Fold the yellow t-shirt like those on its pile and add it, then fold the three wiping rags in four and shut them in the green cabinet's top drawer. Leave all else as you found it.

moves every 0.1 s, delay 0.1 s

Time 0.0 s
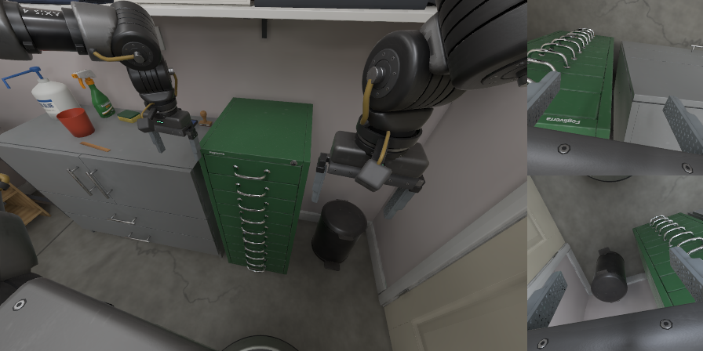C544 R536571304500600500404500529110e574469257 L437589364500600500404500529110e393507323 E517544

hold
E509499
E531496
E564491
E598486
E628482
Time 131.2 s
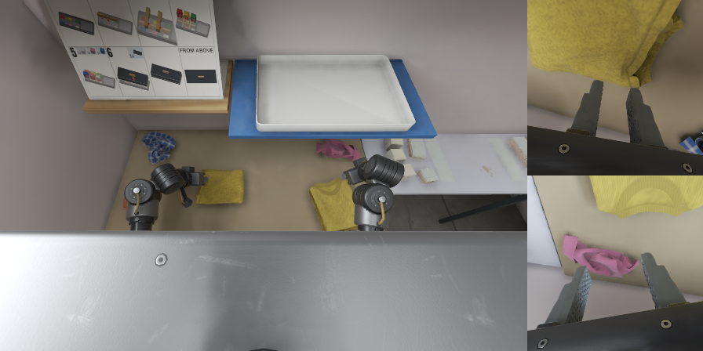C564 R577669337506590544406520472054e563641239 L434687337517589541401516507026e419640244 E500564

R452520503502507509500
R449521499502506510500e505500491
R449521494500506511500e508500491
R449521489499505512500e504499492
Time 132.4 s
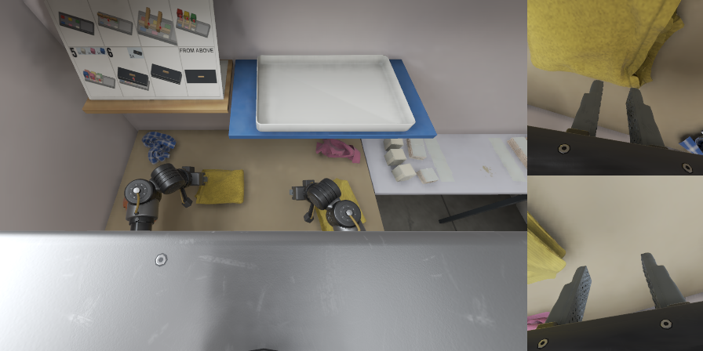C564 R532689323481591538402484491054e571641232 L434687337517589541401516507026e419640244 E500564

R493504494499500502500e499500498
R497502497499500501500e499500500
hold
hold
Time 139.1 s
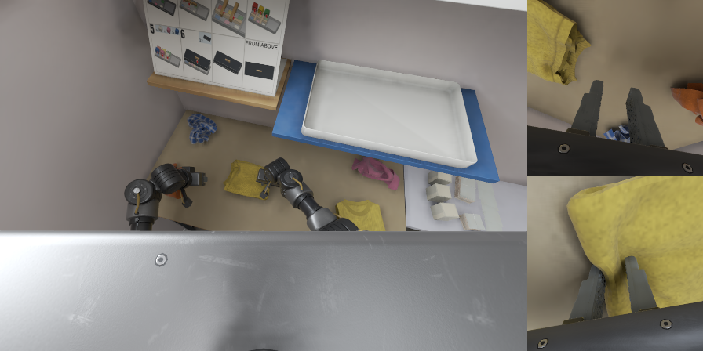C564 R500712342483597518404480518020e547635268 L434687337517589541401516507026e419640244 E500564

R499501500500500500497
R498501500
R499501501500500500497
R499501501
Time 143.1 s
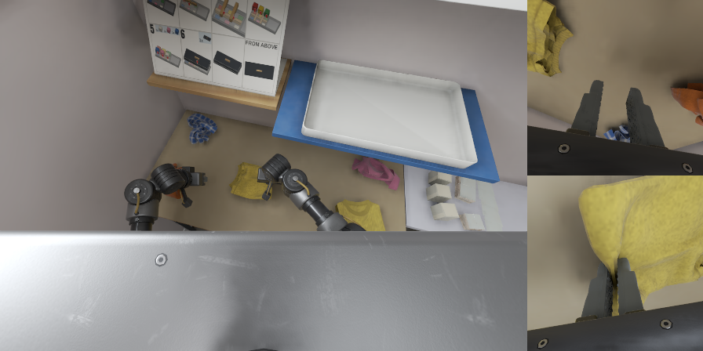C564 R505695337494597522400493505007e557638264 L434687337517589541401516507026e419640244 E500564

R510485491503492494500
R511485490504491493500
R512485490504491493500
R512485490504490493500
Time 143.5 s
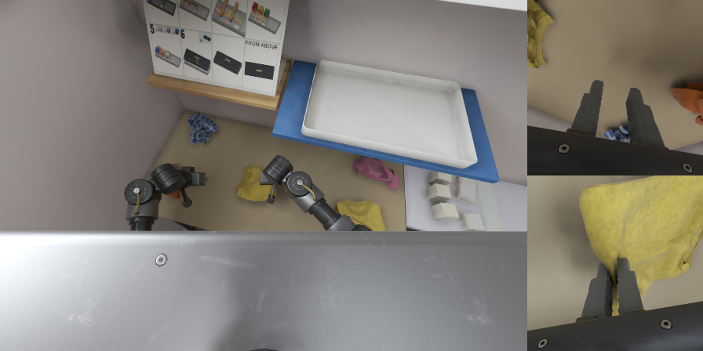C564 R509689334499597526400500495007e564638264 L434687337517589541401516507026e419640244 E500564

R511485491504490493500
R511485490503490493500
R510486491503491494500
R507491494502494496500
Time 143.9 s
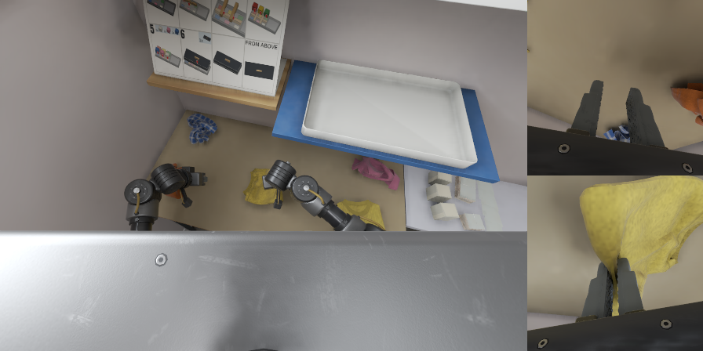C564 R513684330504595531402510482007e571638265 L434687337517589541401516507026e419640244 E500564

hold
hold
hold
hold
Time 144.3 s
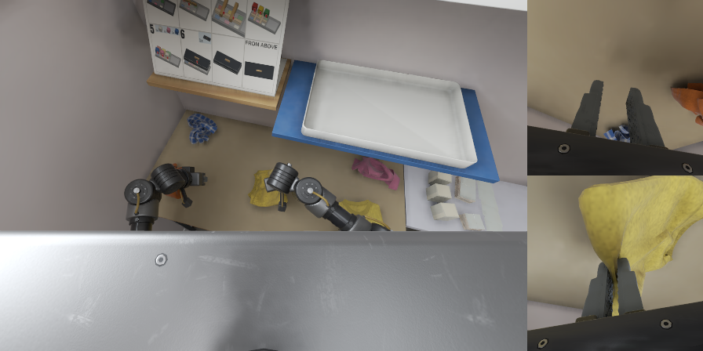C564 R514682329505595532403512479007e573637265 L434687337517589541401516507026e419640244 E500564

hold
R500499499
hold
B498500497
R500500500 B488500486
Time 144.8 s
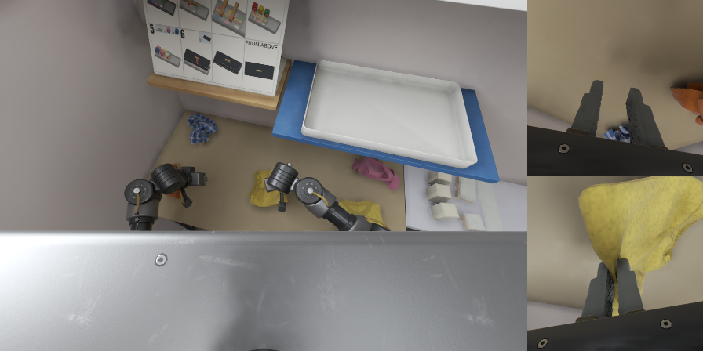C564 R514682329505595532403512479007e573637265 L434687337517589541401516507026e419640244 E500564

B474501467
L501498498 B460502448
R503497494 L503496496 B452503436
L503497496 B449503436
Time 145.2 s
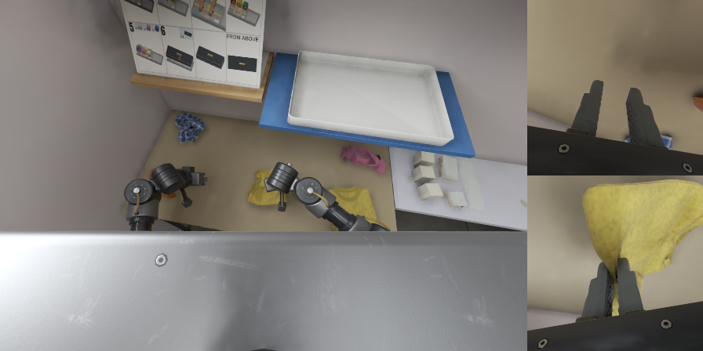C564 R514682329505595532403512479007e572637264 L434687337517590541401516507026e419640244 E500564

B453503441
B463502455
R497501504500500499500 B477501472
L498502503
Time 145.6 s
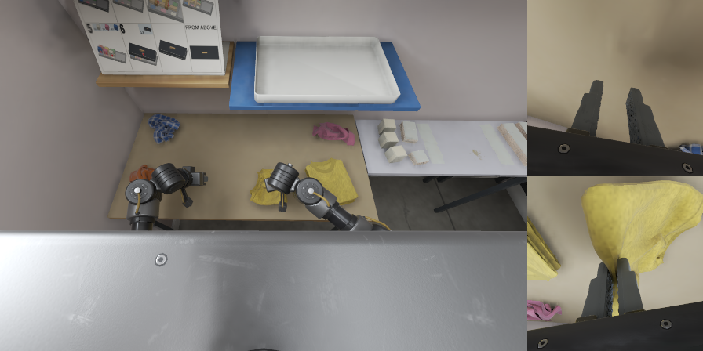C564 R514682330505594533403512479007e573637266 L435687338517589542401515507026e419640246 E500564

R499502504 L498502502
hold
hold
hold
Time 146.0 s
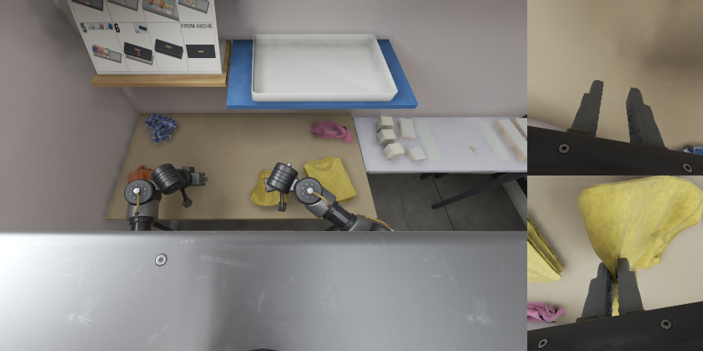C564 R514682329505595532403513479007e573637264 L434688336517590541401516507026e419640243 E500564

hold
hold
hold
hold
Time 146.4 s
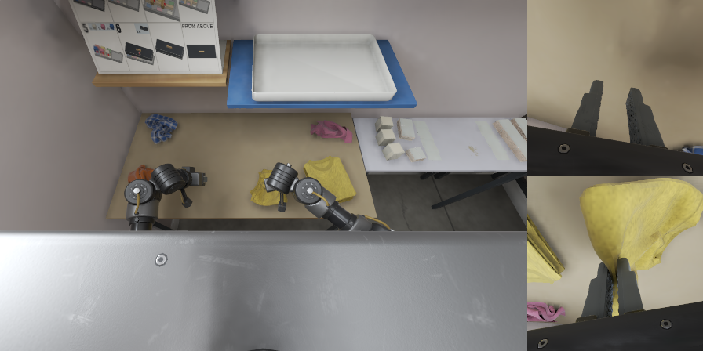C564 R514682329505595532403513479007e573637265 L434687337517589541401516507026e419640244 E500564

hold
hold
R500499499500499500500
R500498502502493499500
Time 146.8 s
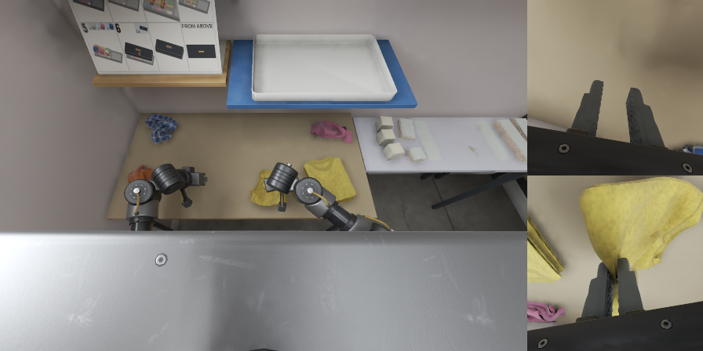C564 R514682329505594532403513479007e573637265 L434687337517589541401516507026e419640244 E500564

R501496506503487498500
R502494508504482498500
R502493507504481498500
R501493506505480498500
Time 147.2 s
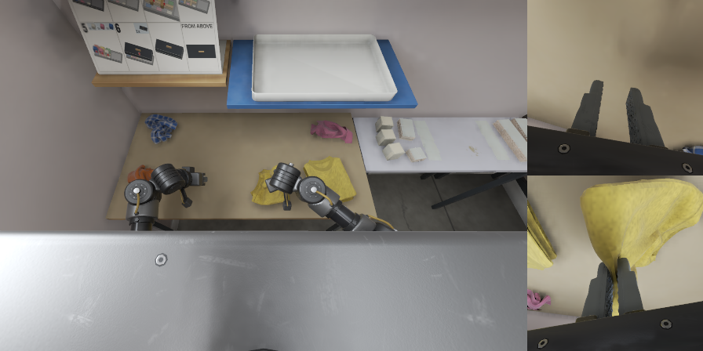C564 R515680331500593537410516460007e576637265 L434687337517589541401516507026e419640244 E500564

R501493506505481498500
R501494507505481498500
R501494507505481498500
R501494507505480498500
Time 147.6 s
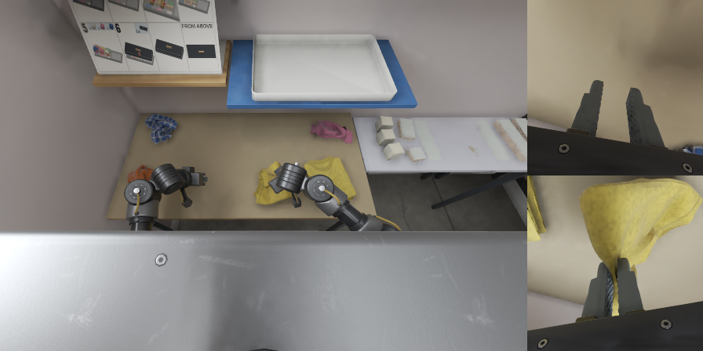C564 R515678333494591542420521443007e578637265 L434687337517589541401516507026e419640244 E500564

R501493507505481497500
R501494506504480497500
R501493507505481498500
R501494506504481498500
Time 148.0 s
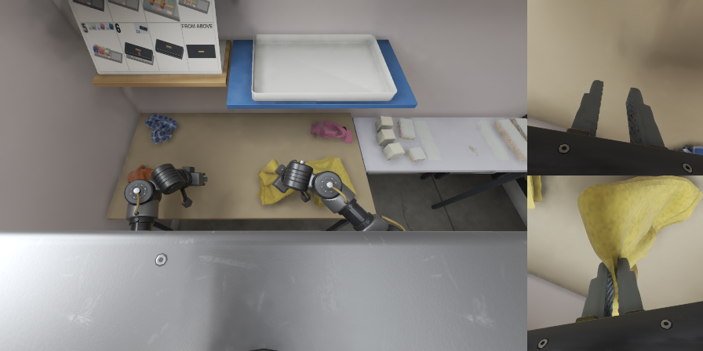C564 R515676336485588545440528425007e580637263 L434687337517589541401516507026e419640244 E500564

R501493506505481498500
R502491507506483496500
R504488510509485495500
R506487511510487494500
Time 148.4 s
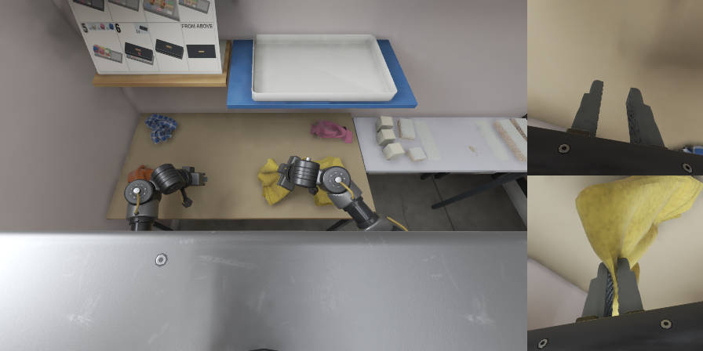C564 R516673339479586547458535416007e581636263 L434687337517589541401516507026e419640244 E500564

R507487511510487495500
R506487511510487495500
R505486511510487494500
R505486510510487494500
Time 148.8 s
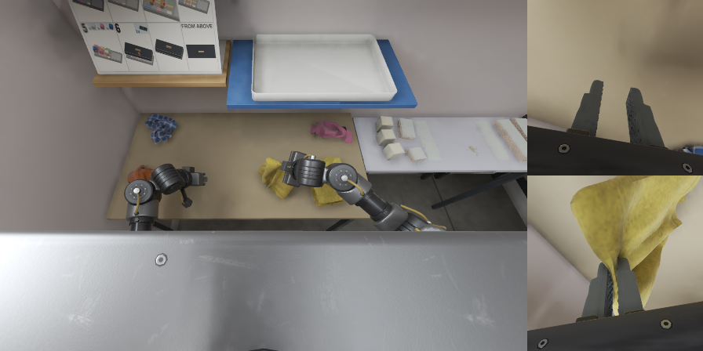C564 R518668343476581554475548416007e592631270 L434687337517589541401516507026e419640244 E500564

R505486510511487494500
R506486511511487495500
R506486511511487495500
R509485511510490494500
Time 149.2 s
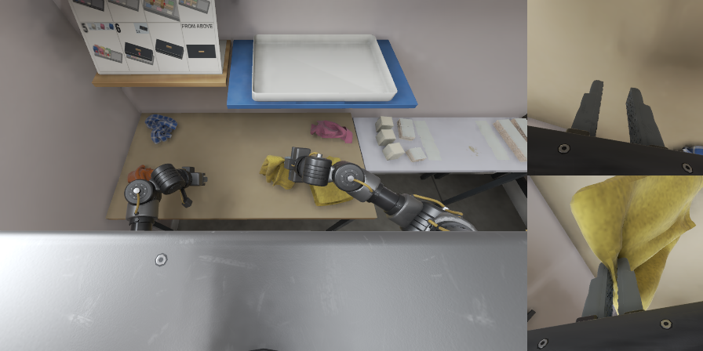C564 R520662347472574561495562422007e603623277 L434687337517589541401516507026e419640244 E500564

R512484512511493494500
R515484513511495494500
R516483514512495494500
R516483513511495494500e516486505
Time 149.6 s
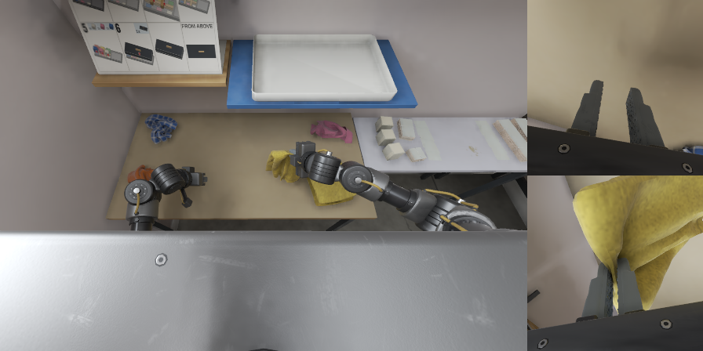C564 R524657351472568567505571430007e608620279 L434687337517589541401516507026e419640244 E500564

R515484513511496494500e514488504
R510489508507497496500
hold
R500498501
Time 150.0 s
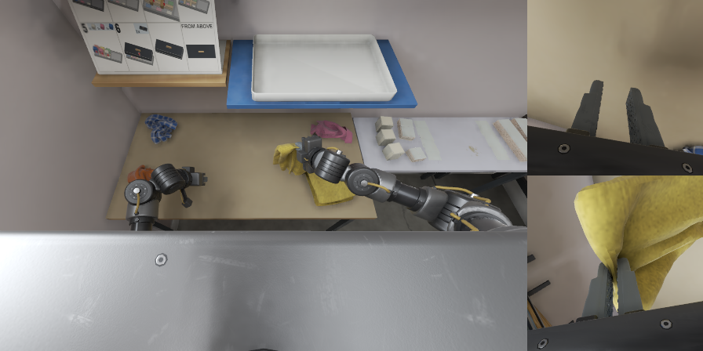C564 R529652355473562574513578439007e613615281 L434687337517589541401516507026e419640244 E500564

hold
hold
hold
hold
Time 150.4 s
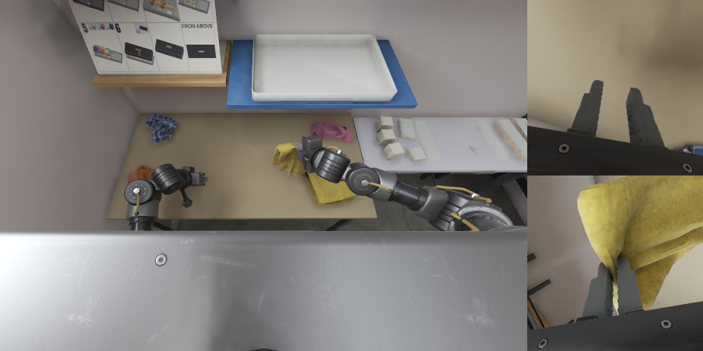C564 R529652355473562574513578439007e614615281 L434687337517589541401516507026e419640244 E500564

hold
R500500500501500500500
hold
hold
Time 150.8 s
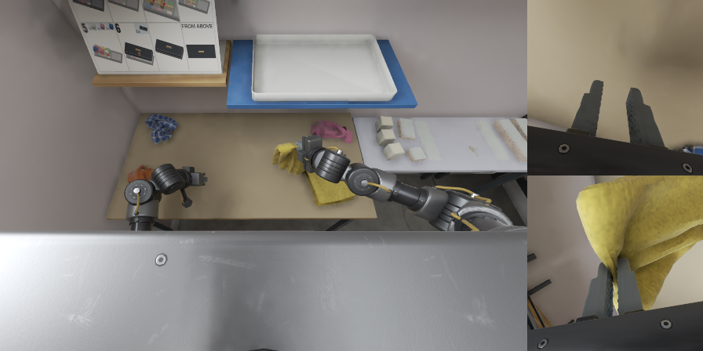C564 R529652355473562574513579440007e614615281 L434687337517589541401516507026e419640244 E500564

hold
hold
hold
hold
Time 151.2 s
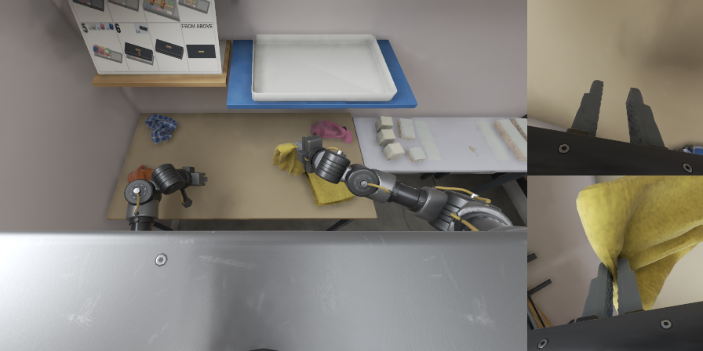C564 R529652356473561574513579440007e614615280 L434687337517589541401516507026e419640244 E500564

hold
hold
hold
hold
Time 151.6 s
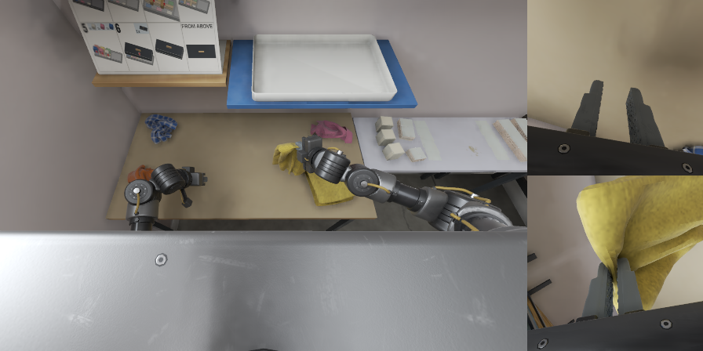C564 R529652356473561574513579440007e614615280 L434687337517589541401516507026e419640244 E500564

hold
hold
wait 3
L504499502503507499500
L508498505506514498500
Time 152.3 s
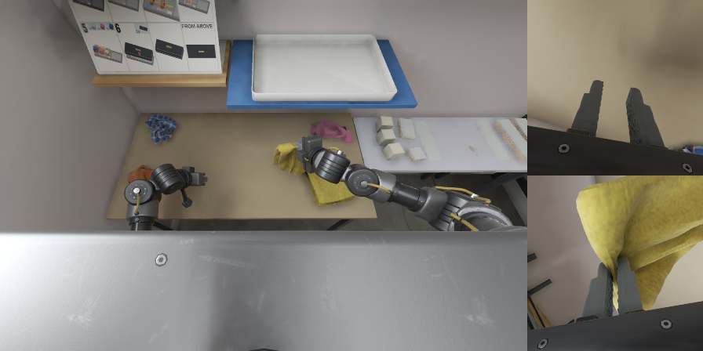C564 R529652356473561574513579440007e614615280 L434687337517589541401516507026e419640244 E500564

L511497507508519497500
L511497507508519497500
L512497506508519497500
L511498506509519497500
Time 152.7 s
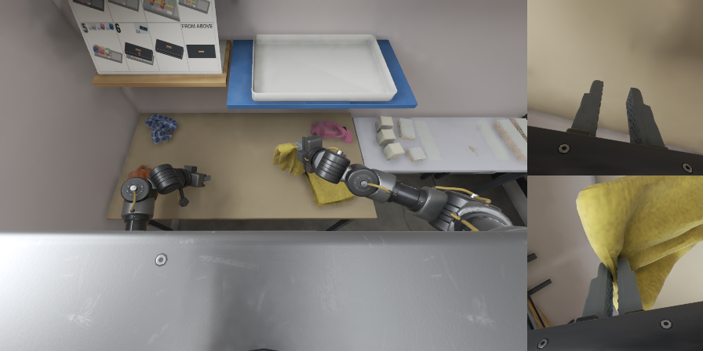C564 R529652355473561574513579440007e614615280 L439686340532584545407517534026e414639246 E500564

L512497506509519496500
L511497506508519496500
L512497506508519497500
L511497506508519497500
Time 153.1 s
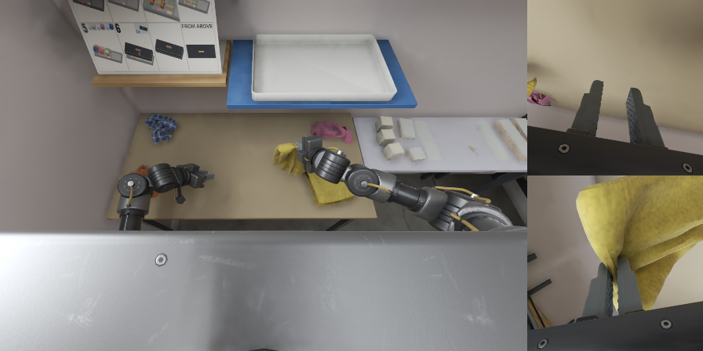C564 R529652356473561574513579440007e614615280 L443685342546577544420515558026e409638250 E500564

L511497505508519497500
L511497505508519497500
L511497505509519497500
L512497505509519497500
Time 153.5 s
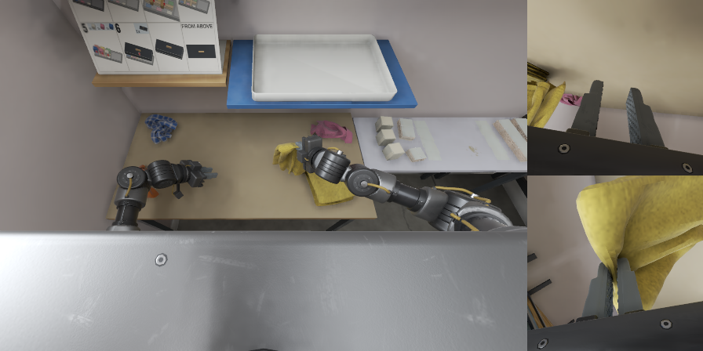C564 R529652356473561574513579440007e614615280 L447684344558572539435512575026e406636255 E500564

L511497504508519497500
L511497504508519497500e485488526
L511497504508519497500e482485528
L510498504508518497500e482484528
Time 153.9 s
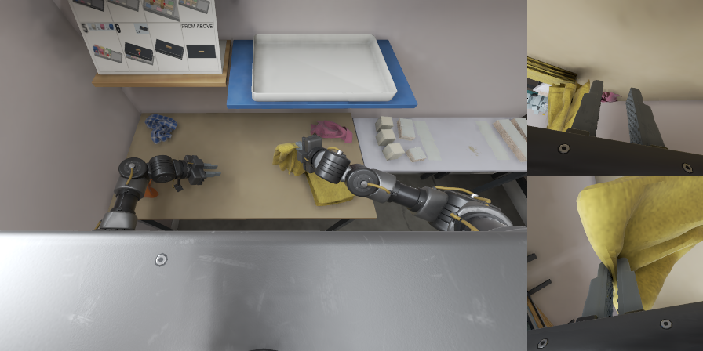C564 R529652356473561574513579440007e614615280 L452683346570564530458504591026e400631265 E500564

L506498502505513498500
L502499501
R500499499
hold
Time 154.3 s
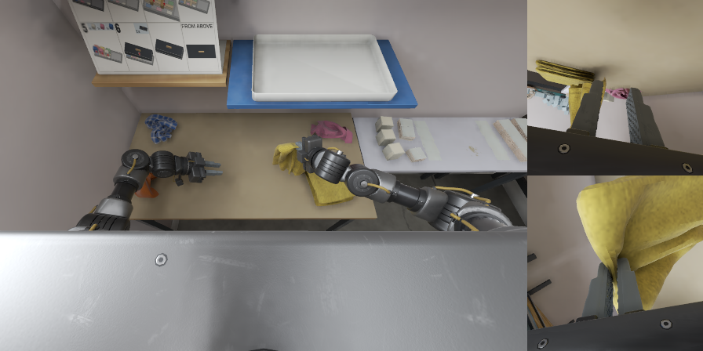C564 R529652355473561574513579440007e614615280 L453683347575562524469500595026e397628271 E500564

hold
hold
hold
hold
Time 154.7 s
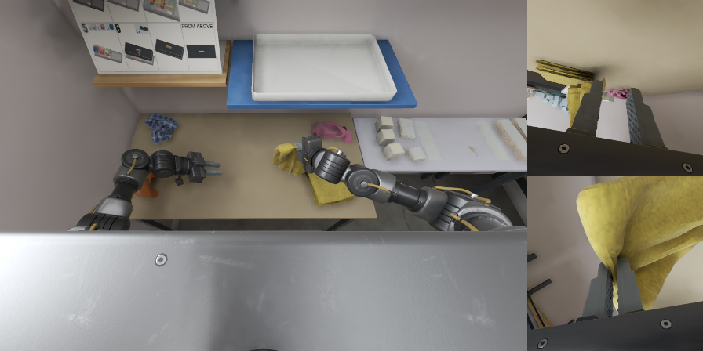C564 R529652355473561574513579440007e614615280 L453683347575562524469500595026e397628271 E500564

hold
hold
hold
hold
hold
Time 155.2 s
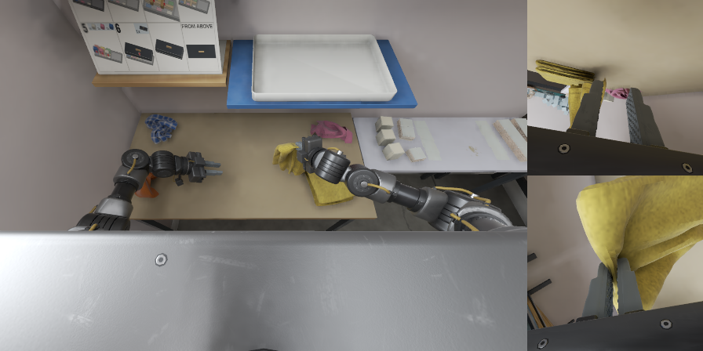C564 R529652355473561574513579440007e614615280 L453683347575562524469500595026e397628271 E500564

hold
L503499501501506495540
L506498502502512490540
L507497504503516487540e497476546
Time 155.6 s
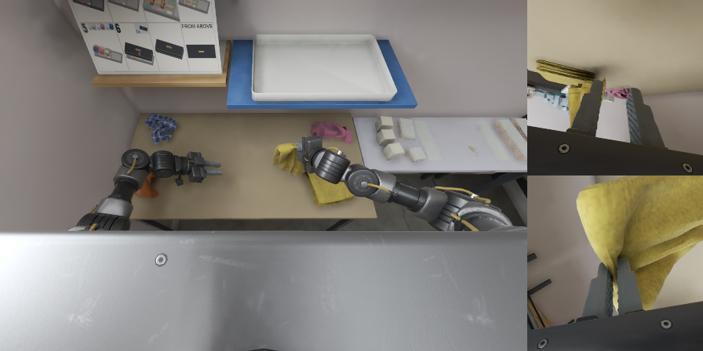C564 R529652355473561574513579440007e614615280 L454683347576561523471500596026e397628272 E500564

L505497504503515487540e499471550
L501498503502510492540
L500498501501504496540
R500499499500500500500 L500499499500501500531
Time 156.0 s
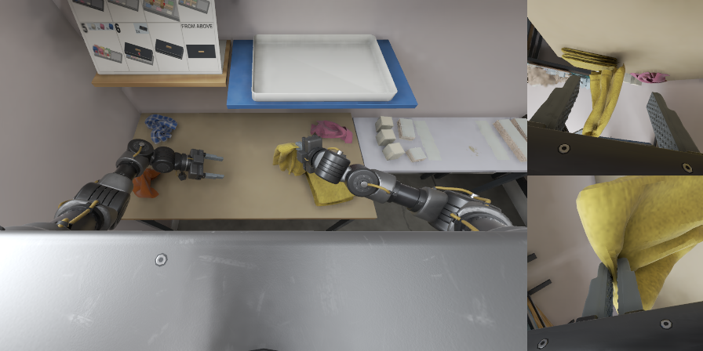C564 R529652355473561574513579440007e614615280 L456682348588547510488500599079e397619288 E500564

hold
hold
hold
hold
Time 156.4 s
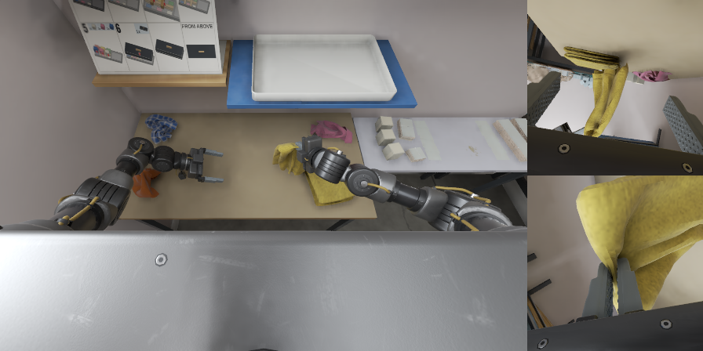C564 R529652355473562574513579439007e614615281 L456682348588547510489500599110e397619290 E500564

hold
hold
hold
hold
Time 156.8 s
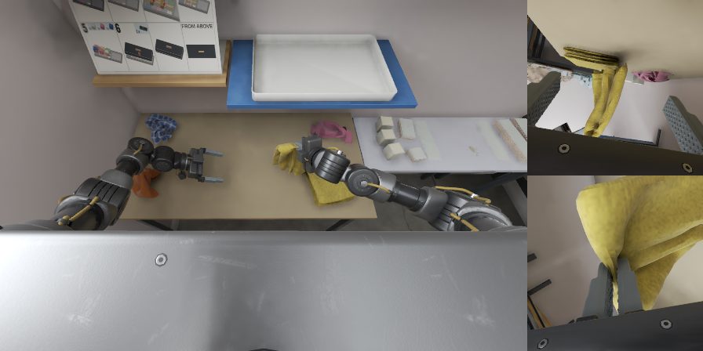C564 R529652355473562574513579439007e613615281 L456682348588547510489500599110e397619289 E500564

hold
hold
hold
hold
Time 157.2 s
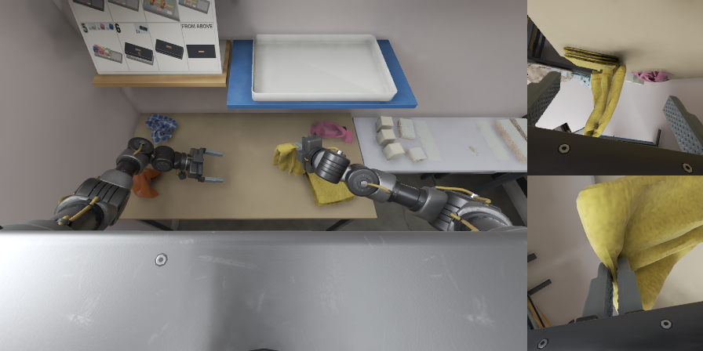C564 R529652355473562574513578439007e614615280 L456682348588547510489500599110e397619289 E500564

hold
hold
hold
hold
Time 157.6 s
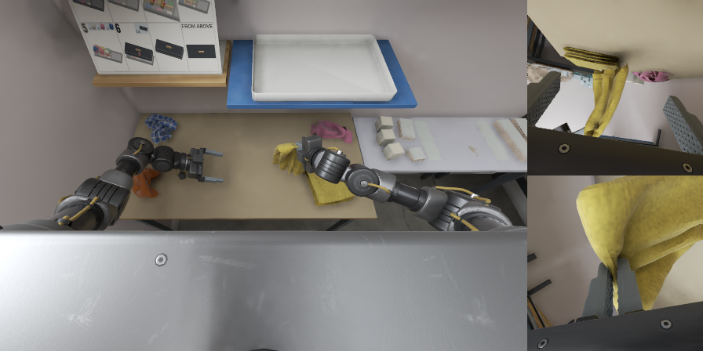C564 R529652355473562574513579439007e614615280 L456682348588547510489500599110e397619289 E500564

hold
hold
hold
hold
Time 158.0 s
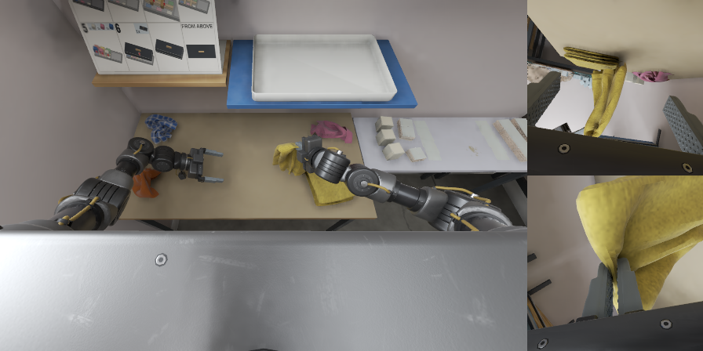C564 R529652355473562574513579439007e614615280 L456682348588547510489500599110e397619289 E500564

hold
R507499502502501500500
R515497505503501499500
R520497506504501499500
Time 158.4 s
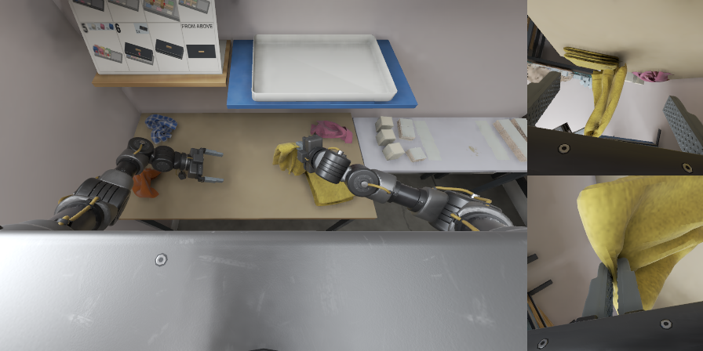C564 R531652356474560575513579441007e615615280 L456682348588547510489500599110e398619289 E500564

R521495506504502499500
R520496506504502499500
R520496506504502498500
R519496507504501498500
